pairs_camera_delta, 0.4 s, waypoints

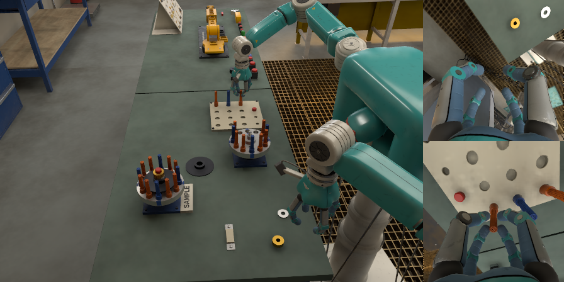R 130 -213 1580, 3 79 61, -43 -55 72, 21, tips 0 -17 123, 17 0 123, 0 17 123, -17 0 123. L 221 170 796, 1 78 62, -19 -61 77, 45, tips 0 29 123, 29 0 123, 0 -29 123, -29 0 123. Base. Camera 890, -2 -78 -62

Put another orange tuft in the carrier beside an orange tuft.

R: position x=+0 y=+4 z=+3 rotation rx=+0.1 ry=-0.1 rz=+0.1 grip=-8 thumb thumb_x=+0 thumb_y=+6 thumb_z=+0 index index_x=-5 index_y=+0 index_z=+0 middle middle_x=+0 middle_y=-6 middle_z=+0 ring ring_x=+5 ring_y=+0 ring_z=+0 | L: position x=+0 y=+0 z=+0 grip=+1 thumb thumb_x=+0 thumb_y=+1 thumb_z=+0 index index_x=+0 index_y=+0 index_z=+1 middle middle_x=+0 middle_y=+0 middle_z=+1 ring ring_x=+0 ring_y=+0 ring_z=+1
